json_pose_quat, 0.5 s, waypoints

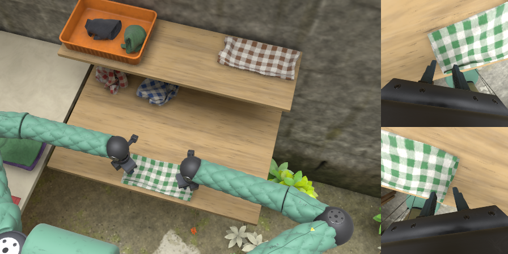R 562 -159 62, 7 3 -100, 52 -85 1, 40. L 562 107 62, 7 -4 -100, -51 -86 0, 40. Base. Camera -19 -317 1705, 45 12 -89, 28 -96 1
{"right": {"position": [0.562, -0.159, 0.062], "rotation": [0.006, -0.962, -0.271, -0.039], "gripper": 0.040}, "left": {"position": [0.562, 0.107, 0.062], "rotation": [0.008, 0.963, -0.265, 0.039], "gripper": 0.040}, "base": [0.000, 0.000, 0.000]}

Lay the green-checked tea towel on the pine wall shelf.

{"right": {"position": [0.581, -0.160, 0.048], "rotation": [0.024, -0.993, -0.113, -0.014], "gripper": 0.044}, "left": {"position": [0.580, 0.109, 0.048], "rotation": [0.024, 0.994, -0.107, 0.013], "gripper": 0.046}}
